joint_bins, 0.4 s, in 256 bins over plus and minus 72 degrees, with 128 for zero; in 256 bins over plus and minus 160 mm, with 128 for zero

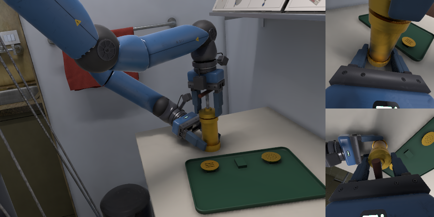R joints -28 30 63 0 -93 165, 550 32 928, 0 0 -100, 67 -74 0, 57. L joints 0 18 31 94 -54 53, 548 35 822, 48 -81 -34, -86 -51 0, 59. Torso joints 806. Base. Camera 290 -717 1245, 15 92 -35, 97 -21 -13

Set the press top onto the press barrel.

128 128 128 128 128 130 243 128 128 128 128 128 128 133 128 128 128 128
